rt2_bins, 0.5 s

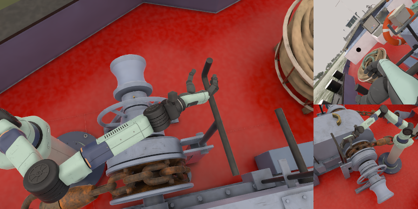R 811 -3 1096, 47 88 -10, 88 -48 -7, 60, tips 15 9 124, 21 84 126, 4 84 125, -13 85 122, -28 87 109. Camera 562 -376 1865, 7 36 -93, 98 -20 0

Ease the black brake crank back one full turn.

0 70 105 176 128 128 128 96 128 128 128 128 128 128 128 128 128 128 128 128 128 128 128
